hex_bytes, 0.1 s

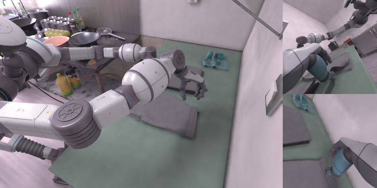R 230 572 588, 3 98 -17, 98 0 20, 50, tips 21 23 153, 30 93 154, 6 93 154. L -25 654 851, -14 72 -68, 14 70 70, 36, tips 21 -30 153, 30 -86 154, 6 -86 155. Base. Camera 697, -4 68 73, 100 5 0

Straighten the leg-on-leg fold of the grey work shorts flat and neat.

80080080080080080093C8008008008008008008008008008087E2819800800800B22800800800800800800800800800800800800
